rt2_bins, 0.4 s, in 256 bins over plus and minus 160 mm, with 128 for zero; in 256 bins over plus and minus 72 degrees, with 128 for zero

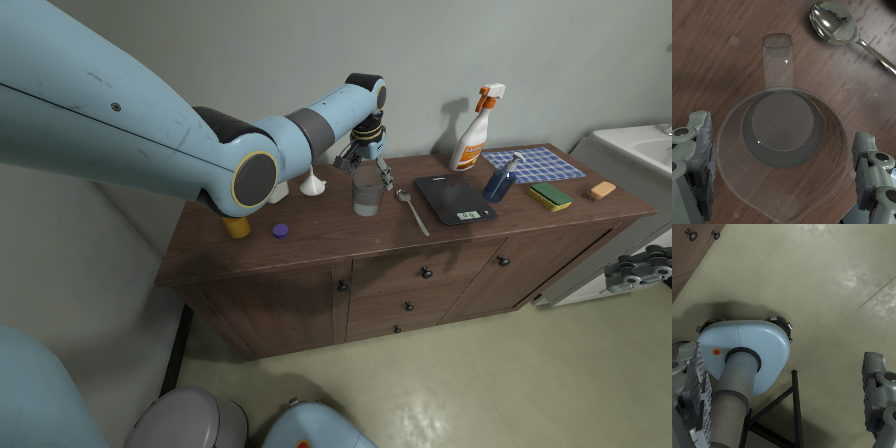R 509 -241 975, -5 0 -100, 0 -100 0, 104. L 621 272 904, 25 -4 -97, -17 -99 0, 96. Camera 136 46 1283, 56 40 -73, 58 -82 0

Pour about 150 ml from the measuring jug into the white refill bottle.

0 128 128 128 128 128 128 0 127 128 125 128 128 128 8
